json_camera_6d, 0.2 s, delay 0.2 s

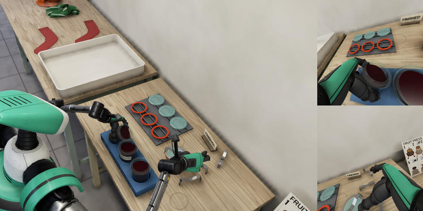R 140 204 1257, -1 -3 100, 100 5 1, 96, tips 15 -12 123, 24 105 124, 7 107 125, -10 40 66, -21 39 60. L -190 141 1469, 10 86 50, -48 48 -74, 80, tips 15 0 124, 24 -96 125, 6 -96 125, -10 -40 66, -22 -39 59. Base. Camera 1186, 5 -74 -68
{"right": {"position": [0.140, 0.204, 1.257], "rotation": [0.051, -0.998, -0.028, 0.999, 0.051, 0.012], "gripper": 0.096, "thumb": [0.015, -0.012, 0.123], "index": [0.024, 0.105, 0.124], "middle": [0.007, 0.107, 0.125], "ring": [-0.010, 0.040, 0.066], "little": [-0.021, 0.039, 0.060]}, "left": {"position": [-0.190, 0.141, 1.469], "rotation": [0.872, 0.165, -0.461, -0.479, 0.479, -0.735], "gripper": 0.080, "thumb": [0.015, 0.000, 0.124], "index": [0.024, -0.096, 0.125], "middle": [0.006, -0.096, 0.125], "ring": [-0.010, -0.040, 0.066], "little": [-0.022, -0.039, 0.059]}, "base": [0.000, 0.000, 0.000]}

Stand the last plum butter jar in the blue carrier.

{"right": {"position": [0.140, 0.205, 1.257], "rotation": [0.051, -0.998, -0.028, 0.999, 0.051, 0.012], "gripper": 0.096, "thumb": [0.015, -0.012, 0.123], "index": [0.024, 0.106, 0.124], "middle": [0.007, 0.107, 0.125], "ring": [-0.010, 0.040, 0.067], "little": [-0.021, 0.039, 0.060]}, "left": {"position": [-0.189, 0.141, 1.469], "rotation": [0.872, 0.165, -0.461, -0.479, 0.479, -0.735], "gripper": 0.062, "thumb": [0.017, -0.030, 0.123], "index": [0.023, -0.084, 0.127], "middle": [0.006, -0.084, 0.125], "ring": [-0.010, -0.040, 0.061], "little": [-0.020, -0.039, 0.055]}, "base": [0.000, 0.000, 0.000]}
